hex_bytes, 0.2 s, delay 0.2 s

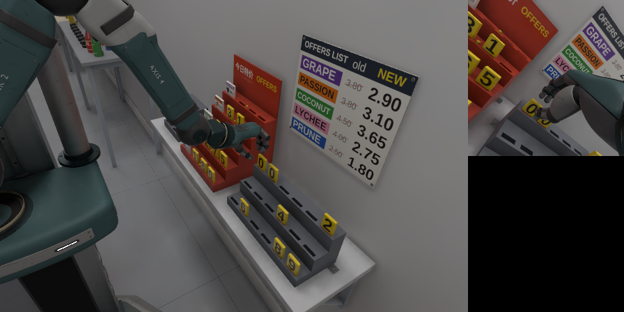R 72 498 694, 36 91 22, 78 -42 47, 21, tips 15 29 124, 24 65 126, 7 65 125. Base. Camera 688, 1 60 80, 100 -2 0

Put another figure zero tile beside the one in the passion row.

80186D87F800800800C6F800800800800800800800800800800800800
